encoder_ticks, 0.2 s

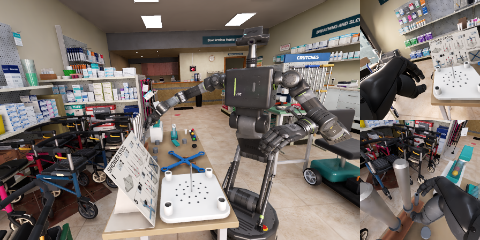R joints 22 67 -32 97 22 -97 149, 417 -590 192, 46 -26 -85, -50 -86 0, 51, tips 15 14 124, 24 80 126, 6 80 125, -10 40 66, -21 39 60. L joints 8 40 1 114 72 -54 -6, 466 225 271, 26 -50 -82, -83 32 -46, 11, tips 15 -34 125, 21 -60 125, 4 -60 125, -12 -61 122, -28 -63 110. Torso joints 362. Base. Camera 1100 361 552, -72 -64 -26, -66 75 -4
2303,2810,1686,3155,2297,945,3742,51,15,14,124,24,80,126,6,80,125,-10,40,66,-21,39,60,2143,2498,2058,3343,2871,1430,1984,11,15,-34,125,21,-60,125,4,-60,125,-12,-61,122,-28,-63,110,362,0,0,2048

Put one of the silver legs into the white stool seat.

2348,2778,1655,3083,2279,976,3720,43,15,18,124,24,75,126,6,75,125,-10,40,67,-21,39,60,2142,2497,2058,3343,2872,1431,1983,12,15,-33,125,21,-60,126,4,-60,125,-12,-62,122,-28,-63,110,363,0,0,2048
